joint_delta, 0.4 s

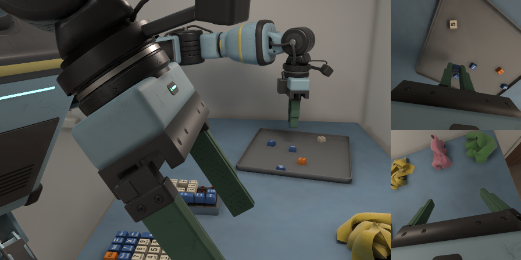R joints -24 146 60 80 -71 55 18, 690 -207 209, 52 22 -83, 39 -92 1, 110. L joints 141 81 -104 80 -88 95 29, 458 615 66, 1 0 -100, 50 -86 0, 17. Torso joints 344. Base. Camera 805 -443 363, -50 82 -28, 85 52 1

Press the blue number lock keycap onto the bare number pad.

L483506537705518514685494 B500500500
